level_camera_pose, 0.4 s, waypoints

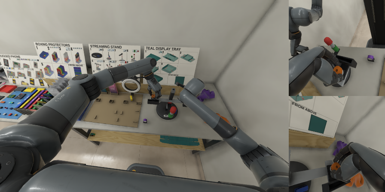R 313 529 425, 1 100 0, 72 -1 69, 23, tips 16 26 123, 25 65 124, 6 67 125, -14 43 56. L 64 529 445, 0 100 1, -73 -1 68, 23, tips 17 -27 123, 25 -65 124, 6 -67 125, -14 -42 56. Head 6 50. Camera 707, 0 77 64, 100 0 0
R578632356501600500572499569023t500500500i500500500m500500500r500500500 L516632361500600501427499568023t500500500i500500500m500500500r500500500 E500500

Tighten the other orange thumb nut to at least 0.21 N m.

R579632356501600500521500598030t499497500i500503500m500503500 L516632361499600500401499516030t500503500i500497500m500497500
